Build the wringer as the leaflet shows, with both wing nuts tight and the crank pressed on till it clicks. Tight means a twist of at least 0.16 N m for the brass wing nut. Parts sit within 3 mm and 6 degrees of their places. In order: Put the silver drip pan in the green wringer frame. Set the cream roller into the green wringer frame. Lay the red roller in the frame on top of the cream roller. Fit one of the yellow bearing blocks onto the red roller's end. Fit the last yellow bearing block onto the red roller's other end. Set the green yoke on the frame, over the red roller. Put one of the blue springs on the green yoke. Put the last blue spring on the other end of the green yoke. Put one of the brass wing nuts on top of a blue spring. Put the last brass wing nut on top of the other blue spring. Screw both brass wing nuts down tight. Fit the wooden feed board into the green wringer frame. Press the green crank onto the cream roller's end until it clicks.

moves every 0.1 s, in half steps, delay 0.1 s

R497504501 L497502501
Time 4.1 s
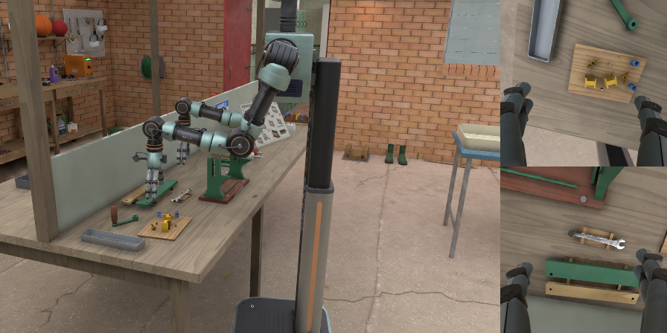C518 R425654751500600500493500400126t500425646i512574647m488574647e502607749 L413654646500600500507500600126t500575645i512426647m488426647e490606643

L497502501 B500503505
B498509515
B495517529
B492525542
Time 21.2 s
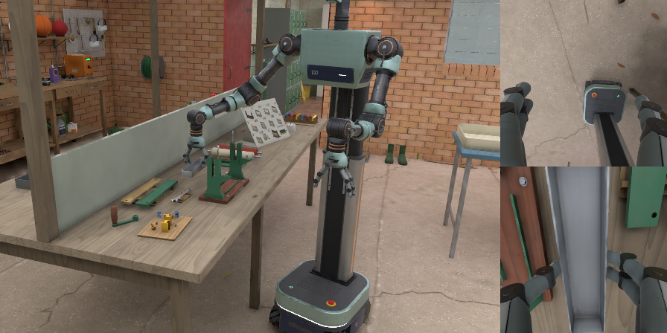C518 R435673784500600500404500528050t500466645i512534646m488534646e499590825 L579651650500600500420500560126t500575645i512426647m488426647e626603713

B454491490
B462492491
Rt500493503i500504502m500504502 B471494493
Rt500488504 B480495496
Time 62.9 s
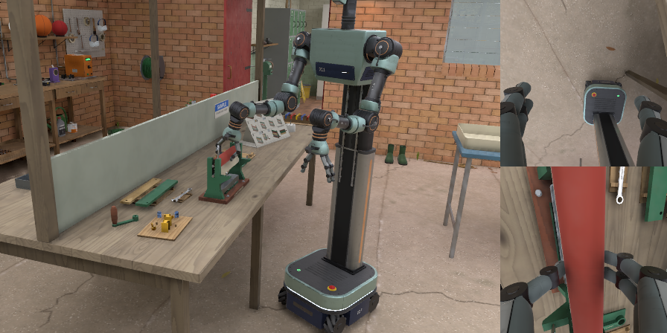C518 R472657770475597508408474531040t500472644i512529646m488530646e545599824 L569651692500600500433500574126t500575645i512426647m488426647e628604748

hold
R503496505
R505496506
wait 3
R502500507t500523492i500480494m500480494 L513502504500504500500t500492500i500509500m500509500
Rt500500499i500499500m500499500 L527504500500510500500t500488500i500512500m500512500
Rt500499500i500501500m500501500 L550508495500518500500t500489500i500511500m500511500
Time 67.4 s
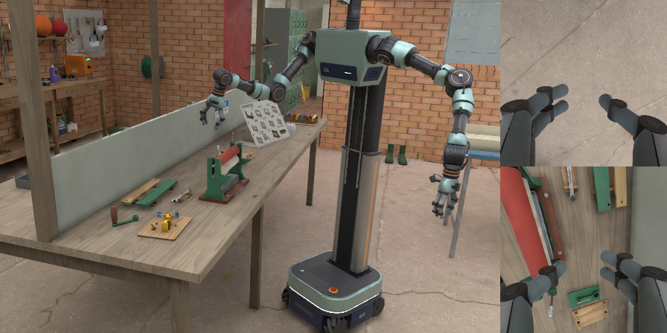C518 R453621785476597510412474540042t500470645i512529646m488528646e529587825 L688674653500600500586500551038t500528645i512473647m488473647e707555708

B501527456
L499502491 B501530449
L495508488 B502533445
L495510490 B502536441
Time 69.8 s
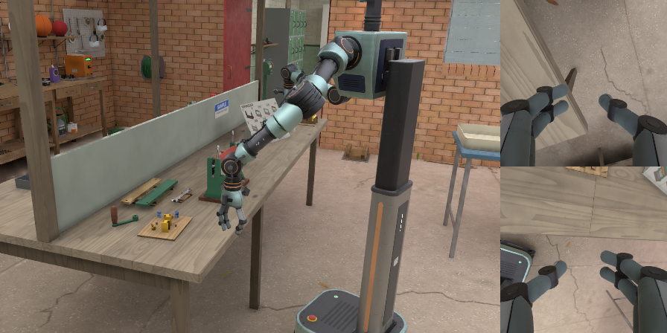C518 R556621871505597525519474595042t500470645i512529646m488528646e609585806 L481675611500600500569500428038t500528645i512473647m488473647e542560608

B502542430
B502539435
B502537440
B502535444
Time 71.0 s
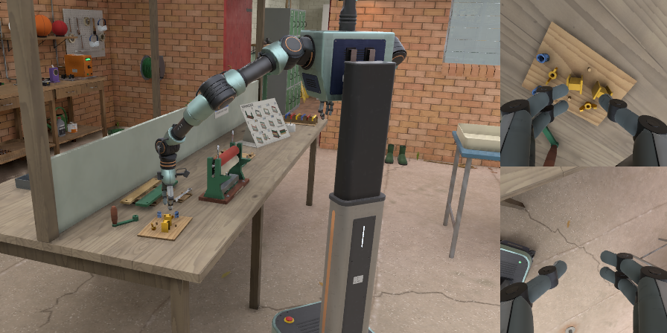C518 R605621861516597521559474576042t500470645i512529646m488528646e624585777 L421675663500600500529500404038t500528645i512473647m488473647e472560633

B500507488
hold
hold
hold
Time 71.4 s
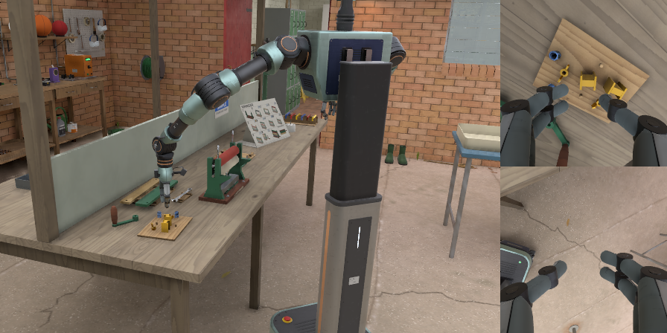C518 R607621859516597520561474575042t500470645i512529646m488528646e624585775 L418675667500600500526500404038t500528645i512473647m488473647e467560637

hold
hold
hold
L504524493
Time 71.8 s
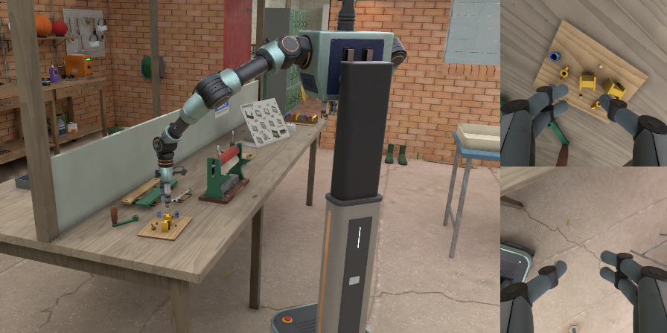C518 R608621859516597520561474575042t500470645i512529646m488528646e624585775 L419674667500600500527500404038t500528645i512473647m488473647e467560636

L508548488500498500500
L509552490
L506542495
L503532497
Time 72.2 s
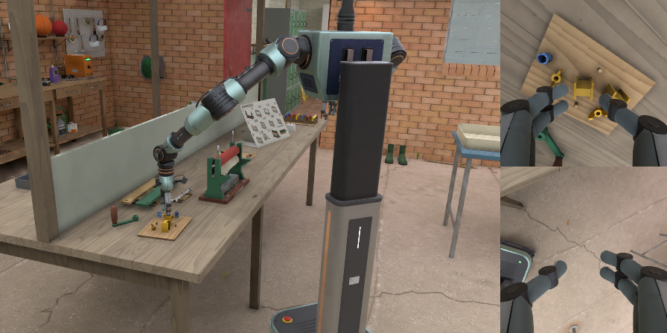C518 R607621859516597520561474575042t500470645i512529646m488528646e624585775 L419683665500600500527500404038t500528645i512473647m488473647e472570639

L503524499
L503518499
L503510499
hold
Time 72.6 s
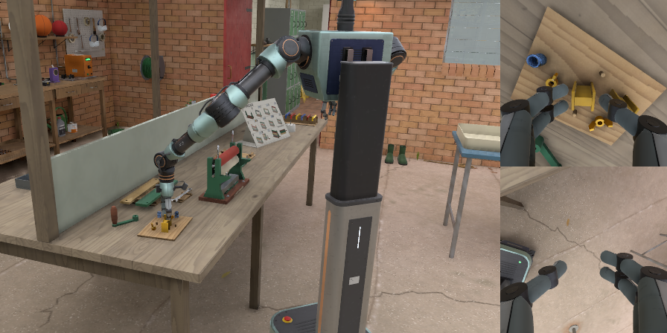C518 R608621859516597520561474575042t500470645i512529646m488528646e624585775 L419689665500600500527500404038t500528645i512473647m488473647e475577643

L503498499
Lt500496500i500504500m500504500
Lt500490500i500505500m500505500
Lt500495500i500505500m500505500
Lt500495500i500505500m500505500
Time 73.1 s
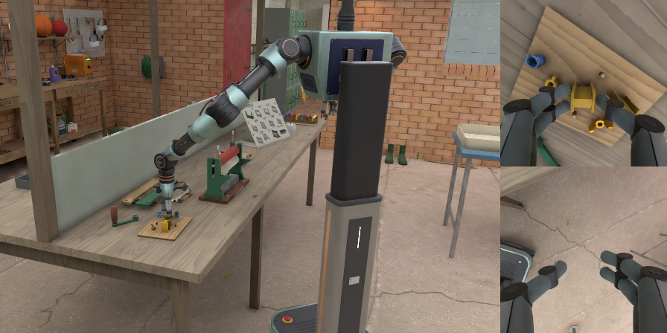C518 R608621859516597520561474575042t500470645i512529646m488528646e624585775 L419690665500600500527500404029t500522646i512476647m488476647e475578644

Lt500499500i500505500m500505500
Li500501500m500501500
Lt500491497i500506498m500506498
Lt500483493i500511496m500511496
Lt500478490i500516494m500516494
Lt500479491
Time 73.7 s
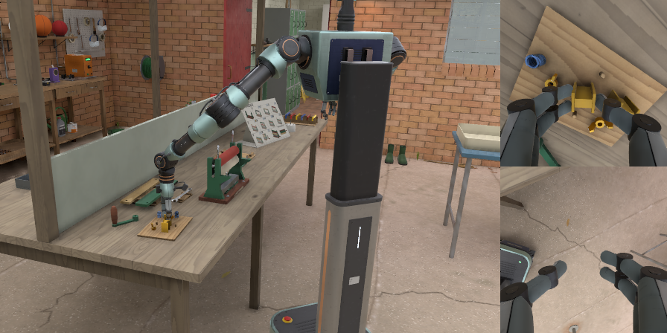C518 R607621859516597520561474575042t500470645i512529646m488528646e624585775 L419690665500600500527500404024t500520645i512479647m488479647e475578644

Li500517494m500517494
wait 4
L503494497
hold
hold
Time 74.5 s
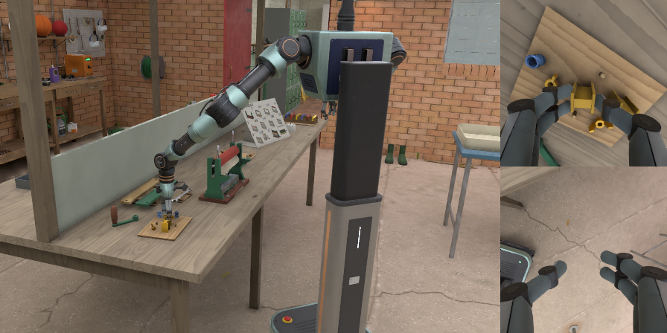C518 R607621859516597520561474575042t500470645i512529646m488528646e624585775 L420690665500600500527500404023t500519645i512479646m488479646e475578643

hold
L502484501
L502468501
L503448503
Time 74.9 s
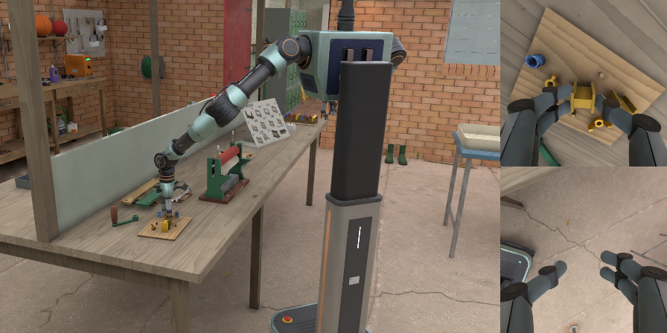C518 R608621859516597520561474575042t500470645i512529646m488528646e624585775 L420689665500600500527500404023t500519645i512479646m488479646e474577642

L505432512500502500500
L512428535500508500500
L519430558500512500500
L525436575501512498500
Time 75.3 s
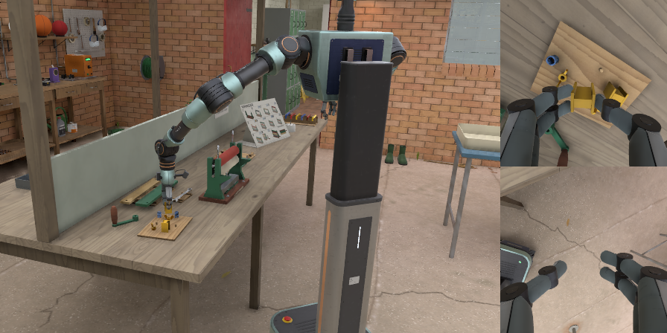C518 R607621859516597520561474575042t500470645i512529646m488528646e624585775 L420678667500600500526500403023t500519645i512479646m488479646e468561636

L530436587501516498500
L529442589502518501500
L529442589502520501500
L531442589501522498500
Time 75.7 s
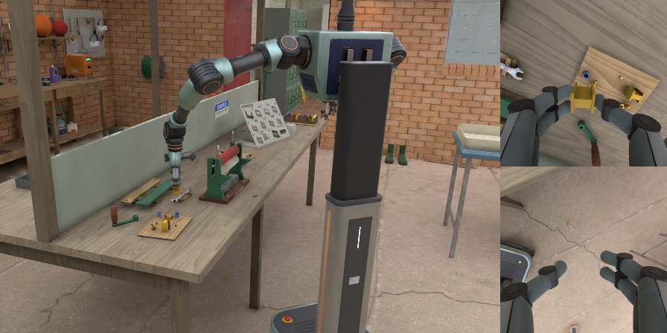C518 R607622860516597520561474575042t500470645i512529646m488528646e624585775 L426663687500600500513500401023t500519645i512479646m488479646e459547641

L531444587500522500500
L533444590500524500500
L535444589500524500500
L540446588502522501500
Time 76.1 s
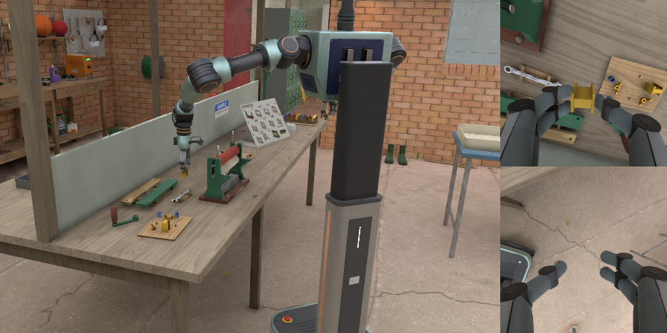C518 R608621859516597520561474575042t500470645i512529646m488528646e624585775 L432651707500600500496500400023t500519645i512479646m488479646e459550645

L542448586502522501500
L545448590500522500500
L547452584500520500500
L548462567500518500500
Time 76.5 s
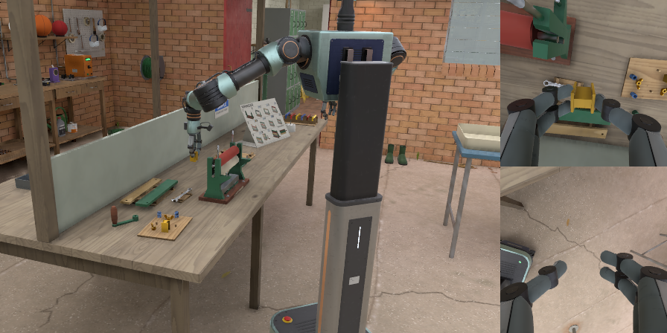C518 R607621859516597520561474575042t500470645i512529646m488528646e624585775 L441640727500600500479500402023t500519645i512479646m488479646e464569651

L550472547500514500500
L552488520500508500500
L549502497
L536508486
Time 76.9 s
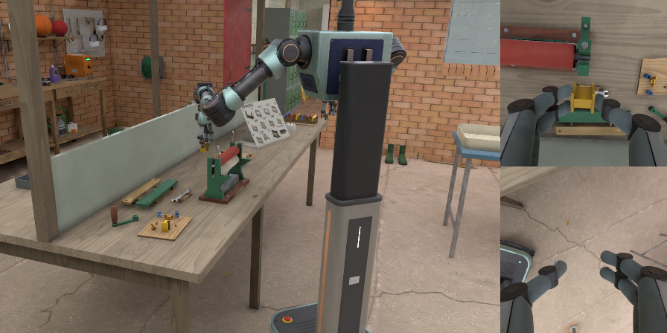C518 R608622860516597520561474575042t500470645i512529646m488528646e624585775 L451634738500600500469500405023t500519645i512479646m488479646e471582661

L523506488
L512502495
hold
hold
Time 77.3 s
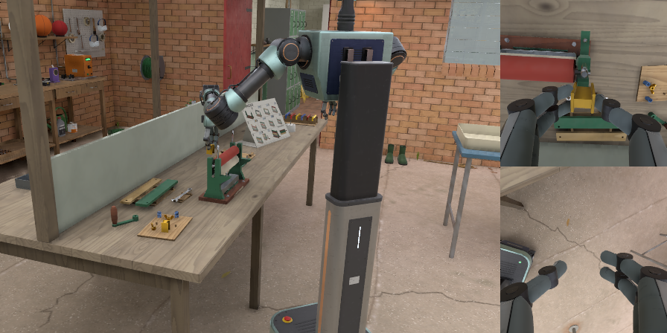C518 R608621859516597520561474575042t500470645i512529646m488528646e624585775 L456636736500600500469500405023t500519645i512479646m488479646e473583659

hold
L506498495
L509500492
L513504492503502499500
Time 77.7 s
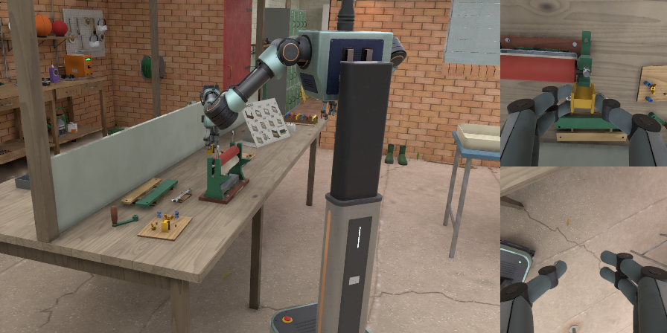C518 R608622860516597520561474575042t500470645i512529646m488528646e624585775 L457636737500600500469500405023t500519645i512479646m488479646e473583658

L518506491
L517510493503500499500
L514514494
L510518495
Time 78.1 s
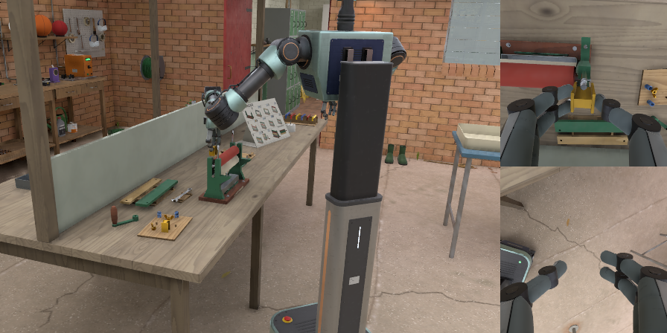C518 R608621859516597520561474575042t500470645i512529646m488528646e624585775 L460638735501600502468502405023t500519645i512479646m488479646e474583656

L506520495
L503522497
L501524498
L501522498
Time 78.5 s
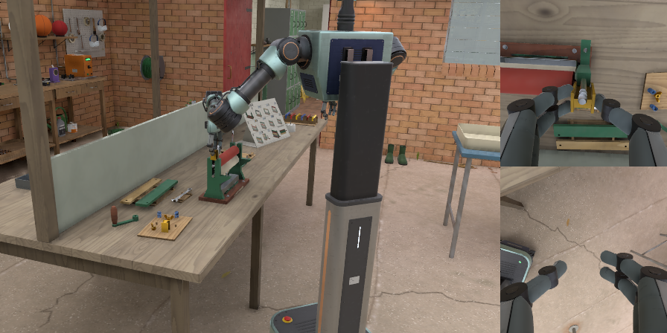C518 R608621859516597520561474575042t500470645i512529646m488528646e624585775 L461642735501600502468502405023t500519645i512479646m488479646e476585656

L503520499
L503514499
L503506499
hold
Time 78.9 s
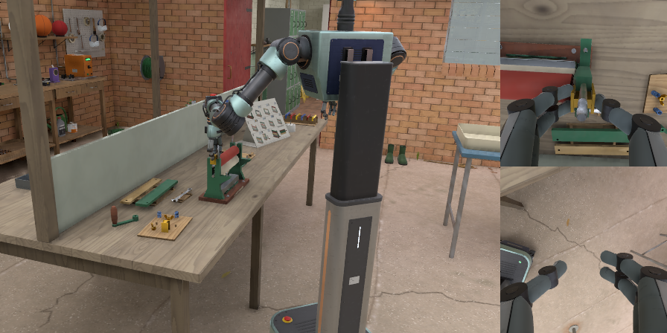C518 R608621859516597520561474575042t500470645i512529646m488528646e624585775 L461647735501600502468502405023t500519645i512479646m488479646e479588656

hold
Lt500485495i500513496m500513496
Lt500495499i500505499m500505499
Lt500501500i500499500m500499500
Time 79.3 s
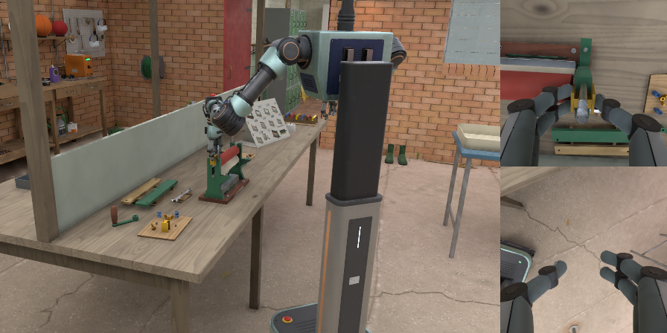C518 R608621859516597520561474575042t500470645i512529646m488528646e624585775 L461647735501600502468502405023t500520645i512479647m488479647e480589656

Lt500502500i500498500m500498500
Lt500503500i500497500m500497500
Lt500503500i500496500m500496500
hold
Lt500503500
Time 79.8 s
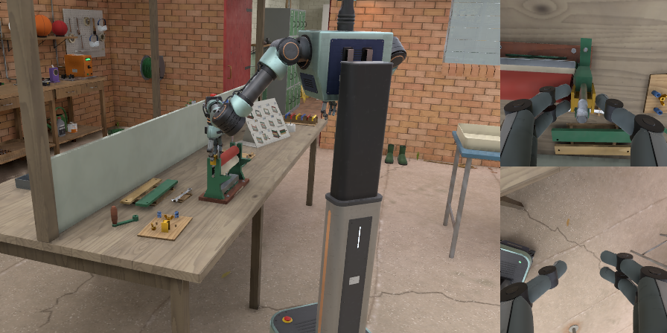C518 R608622859516597520561474575042t500470645i512529646m488528646e624585775 L461647735501600502468502405030t500524645i512476647m488476647e480589656

hold
Lt500502500
hold
Lt500501500
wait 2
L501494496
L501486496
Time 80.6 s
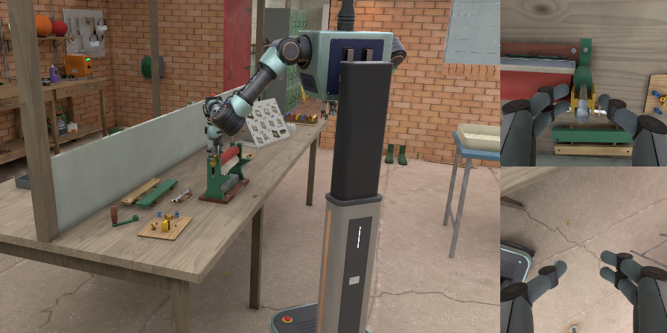C518 R608621859516597520561474575042t500470645i512529646m488528646e624585775 L461647735501600502468502405036t500527645i512474647m488474647e480589656

L503474499
L503458499
L503444499
L503434499
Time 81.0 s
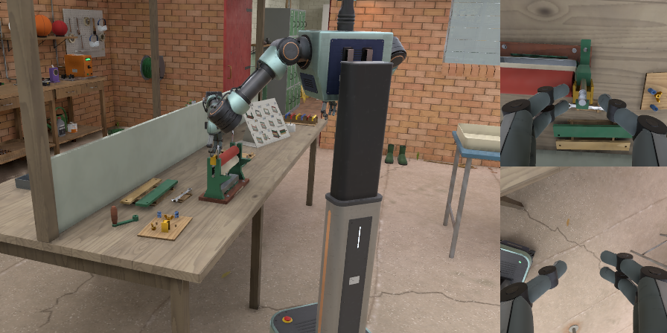C518 R608621859516597520561474575042t500470645i512529646m488528646e624585775 L461642735501600502468502405036t500527645i512474647m488474647e476585656

L501432498
L501448498
L503466499
L503482497
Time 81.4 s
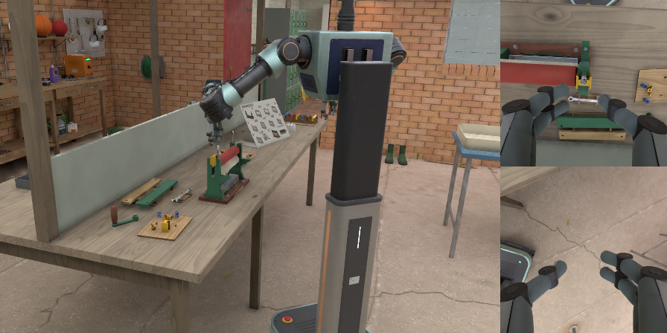C518 R608621859516597520561474575042t500470645i512529646m488528646e624585775 L461629735501600502468502405036t500527645i512474647m488474647e468576655

hold
hold
hold
L482508498t500502500i500498500m500498500
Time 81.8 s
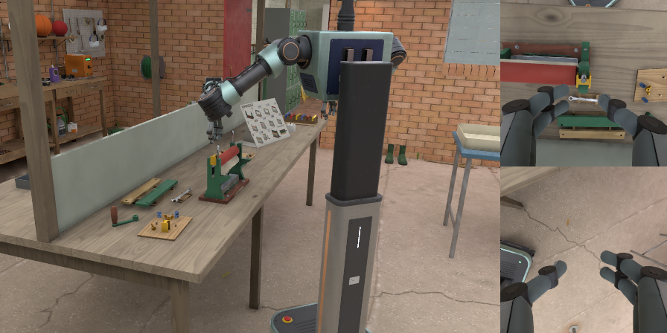C518 R608621859516597520561474575042t500470645i512529646m488528646e624585775 L461627735501600502468502405036t500527645i512474647m488474647e467574654

L459520496500498500500
L445534483t500502500
L439544466500498500500
L442550444501496503500
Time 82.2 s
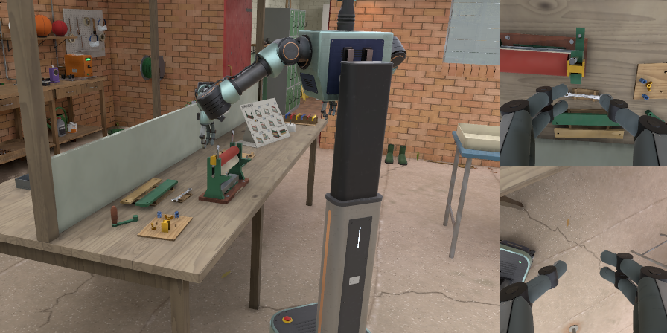C518 R608622860516597520561474575042t500470645i512529646m488528646e624585775 L453632734502600502469502405040t500529645i512472647m488472647e466573654

L452552426
L458550420500498500500
L456550419500498500500
L457550424500498500500
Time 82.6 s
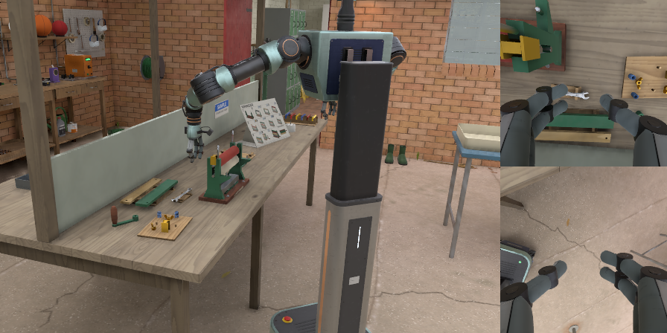C518 R607621859516597520561474575042t500470645i512529646m488528646e624585775 L441644719501600502471502404040t500529645i512472647m488472647e461558646

L458550420500496500500
L463546417
L467542412499496502500
L474538410499494502500
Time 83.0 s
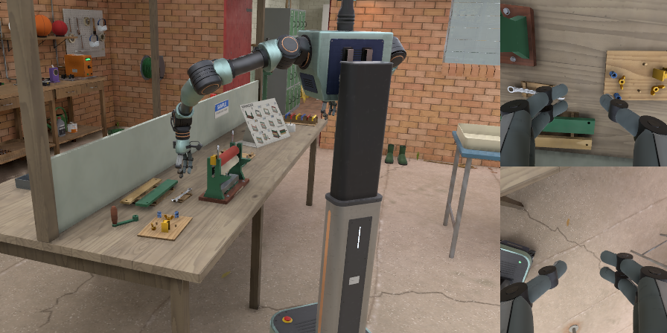C518 R607622860516597520561474575042t500470645i512529646m488528646e624585775 L430657700501600502474502404040t500529645i512472647m488472647e459550643

L478536403497492501500
L482532402497490501500
L486530403500490500500
L486528403500492500500
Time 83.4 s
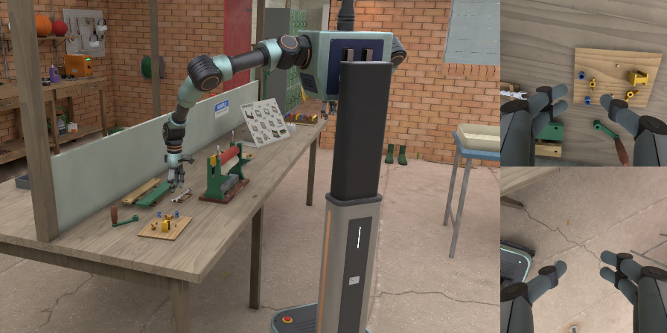C518 R608621859516597520561474575042t500470645i512529646m488528646e624585775 L425665679501600501480501402040t500529645i512472647m488472647e459546641

L485528401497492501500
L486528403497490501500
L488526412498492499500
L491518436500494500500
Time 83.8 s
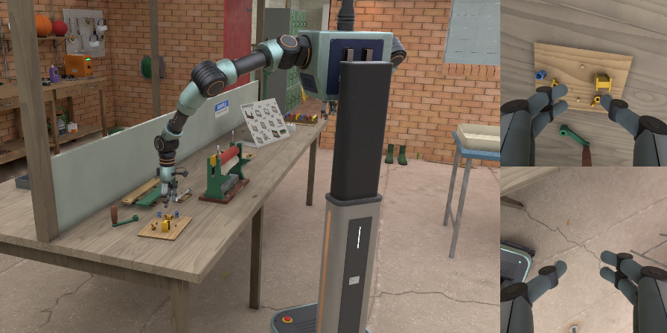C518 R607621859516597520561474575042t500470645i512529646m488528646e624585775 L421672658500600500487500401040t500529645i512472647m488472647e463550635

L495510461
L500502481499498502500
hold
hold
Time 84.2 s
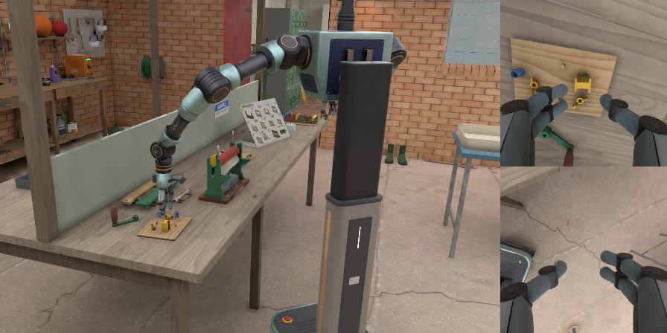C518 R608621859516597520561474575042t500470645i512529646m488528646e624585775 L420675650500600501489501401040t500529645i512472647m488472647e467554633

hold
L500524500
L500550500
L506550502
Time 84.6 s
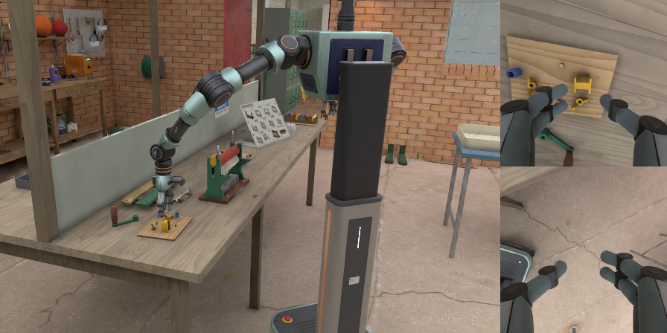C518 R608621859516597520561474575042t500470645i512529646m488528646e624585775 L419679651500600500489500401040t500529645i512472647m488472647e469558633

L504540501497500501500
L502532501
L504524499
L504516499
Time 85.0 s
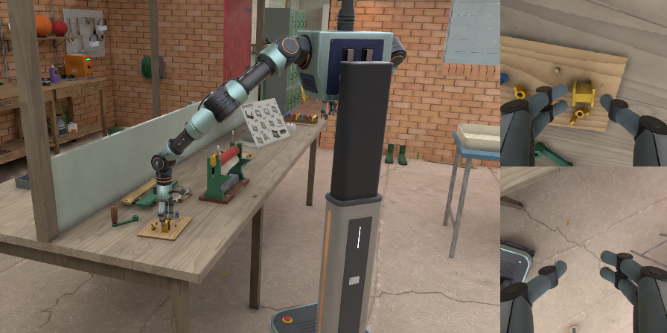C518 R607621859516597520561474575042t500470645i512529646m488528646e624585775 L420688651500600499489499401040t500529645i512472647m488472647e474572637

L503508499
L503502499
hold
Lt500496500i500505500m500505500
Lt500489500i500511500m500511500
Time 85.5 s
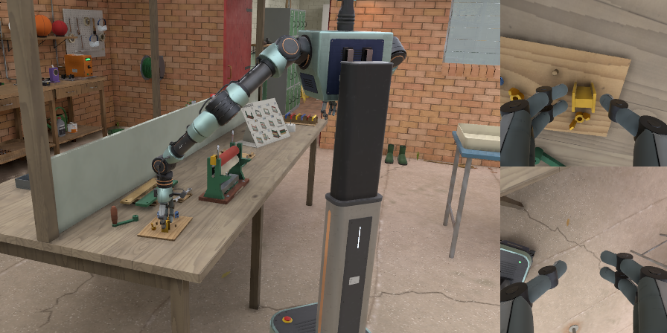C518 R608621859516597520561474575042t500470645i512529646m488528646e624585775 L420690651500600499489499401040t500529645i512472647m488472647e475575639

Lt500495499i500505499m500505499
Lt500498500i500503500m500503500
Lt500497499i500503499m500503499
Lt500488496i500510497m500510497
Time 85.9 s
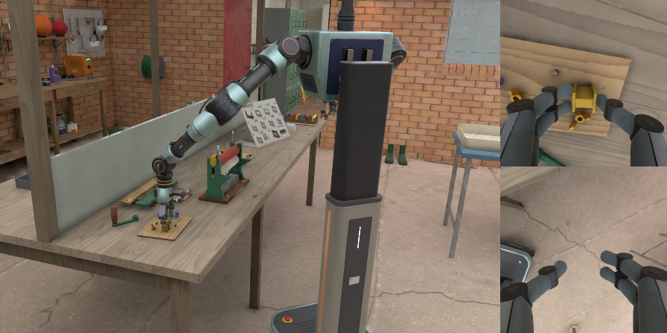C518 R608621859516597520561474575042t500470645i512529646m488528646e624585775 L420690651500600499489499401028t500524645i512478647m488478647e475575639

Lt500480493i500515495m500515495
Lt500479491i500517494m500517494
Lt500480492
hold
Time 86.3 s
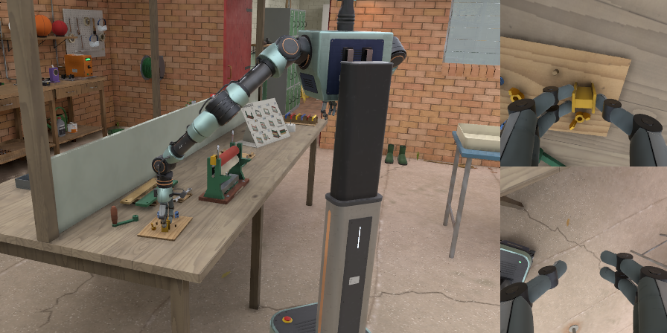C518 R607621859516597520561474575042t500470645i512529646m488528646e624585775 L420690651500600499489499401023t500521645i512480646m488480646e475575639

hold
L501486498
L501472498
L501452503
L503436511
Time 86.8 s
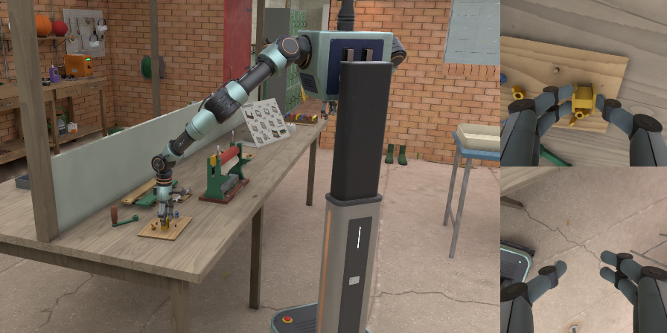C518 R607621859516597520561474575042t500470645i512529646m488528646e624585775 L419688651500600499489499401023t500521645i512480646m488480646e474572637

L508436534
L513442560
L515450580
L516452595501502498500
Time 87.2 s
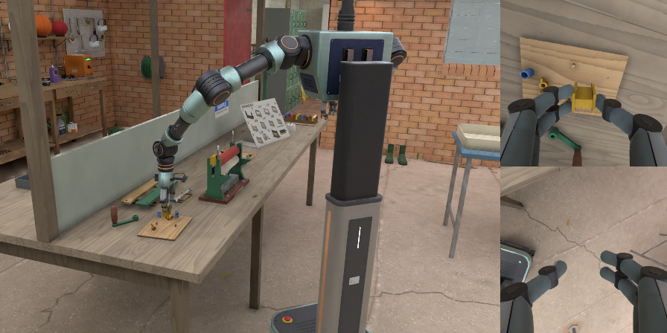C518 R608621859516597520561474575042t500470645i512529646m488528646e624585775 L420676656499600499489499401023t500521645i512480646m488480646e466555634

L518454598
L517454593502502501500
L519454594
L521454593500504500500
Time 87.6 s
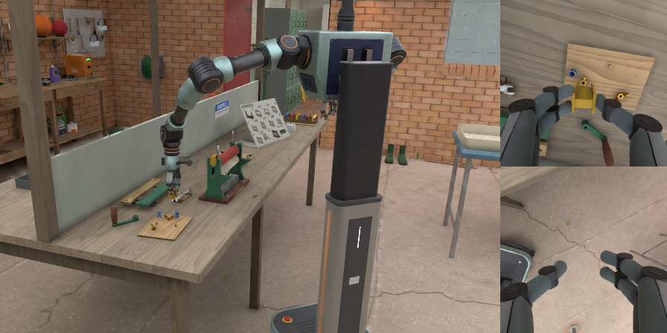C518 R607622860516597520561474575042t500470645i512529646m488528646e624585775 L424665680500600499488499401023t500521645i512480646m488480646e459546641

L526454592500504500500
L530454593500504500500
L534454592502506501500
L537454591502508501500
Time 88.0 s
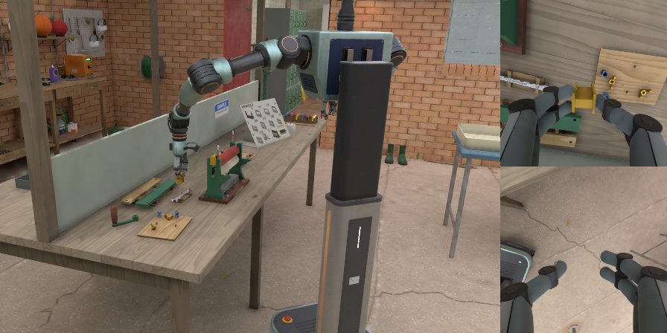C518 R607621859516597520561474575042t500470645i512529646m488528646e624585775 L428655700500600499485499401023t500521645i512480646m488480646e459551643

L539454590500508500500
L539456590500506500500
L539456590500506500500
L540456588500506500500
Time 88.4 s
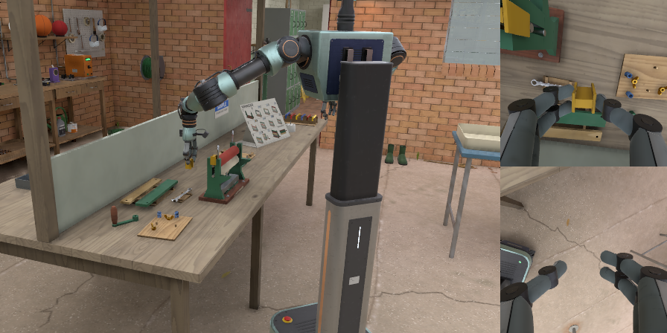C518 R607621859516597520561474575042t500470645i512529646m488528646e624585775 L436646721500600499480499402023t500521645i512480646m488480646e464567649

L542460586500506500500
L549466586500506500500
L555472584500506500500
L562480582
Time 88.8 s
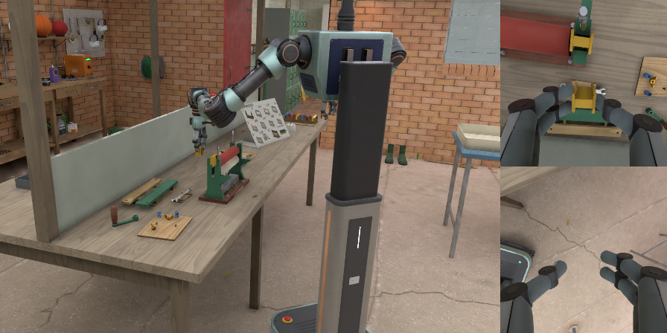C518 R607621859516597520561474575042t500470645i512529646m488528646e624585775 L445638740500600499476499403023t500521645i512480646m488480646e472585666

L569486580500504500500
L572492579
L574494578500502500500
L574494578502502501500
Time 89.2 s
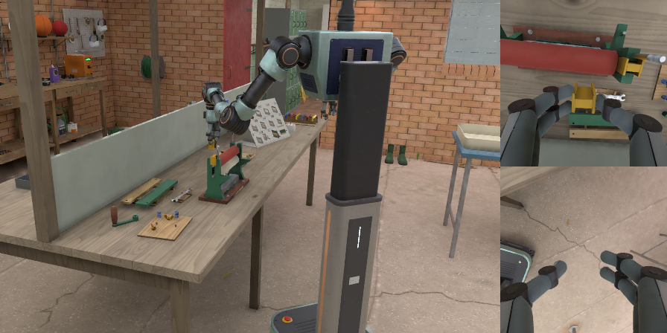C518 R608621859516597520561474575042t500470645i512529646m488528646e624585775 L457635756500600499473499404023t500521645i512480646m488480646e486596687

L571494575502502501500
L573494575500504500500
L574494578
L572494579
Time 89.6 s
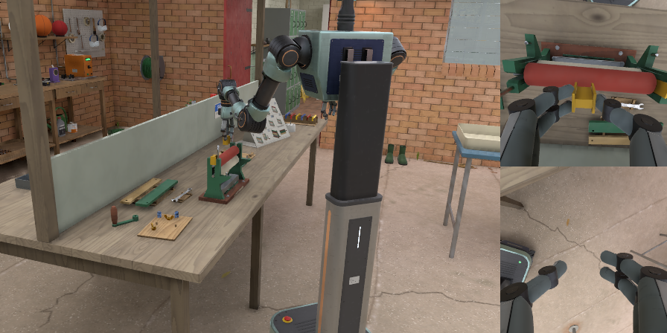C518 R608621860516597520561474575042t500470645i512529646m488528646e624585775 L475634776500600499471499404023t500521645i512480646m488480646e503599705

L572494579502502501500
L566496571501504503500
L547498563
L524502551
